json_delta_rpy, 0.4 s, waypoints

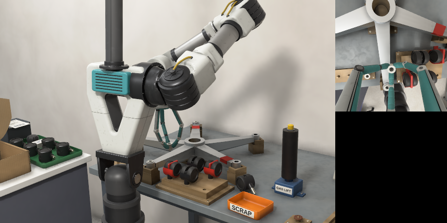R 286 -11 117, 2 -11 -99, -66 -75 7, 11, tips 0 -11 199, 11 6 199, -10 7 199. Base. Camera -1116 -919 727, 81 52 -28, 54 -84 -4

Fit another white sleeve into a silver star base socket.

{"arm": {"position": {"x": 38.3, "y": -148.3, "z": 13.8}, "rotation": {"roll": -6.1, "pitch": -1.9, "yaw": -5.7}, "grip": 0.00, "thumb": {"thumb_x": 0.0, "thumb_y": 9.0, "thumb_z": -3.0}, "index": {"index_x": -11.0, "index_y": -7.0, "index_z": -4.0}, "middle": {"middle_x": 9.4, "middle_y": -5.4, "middle_z": -3.7}}, "base": {"forward": 0.0, "left": -0.1, "turn_left": 0.0}}
